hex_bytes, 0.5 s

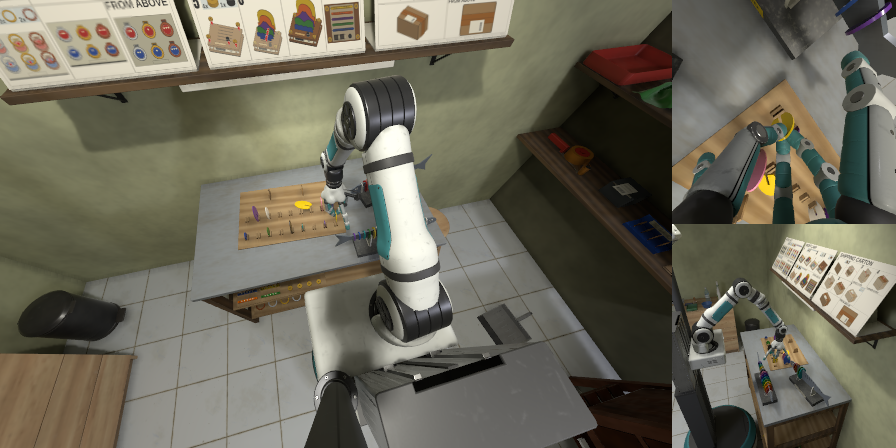R -1 793 531, 4 98 -19, -98 0 -19, 2, tips 0 -8 147, 96 -31 142, 6 7 148, -6 7 149, -99 -32 140. Base. Head -14 59. Camera 897, 0 86 51, 100 0 0

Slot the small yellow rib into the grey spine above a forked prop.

8016284FB80B7F9792FFF8008008007E280F80B80080080080080080083781181A800800800800800
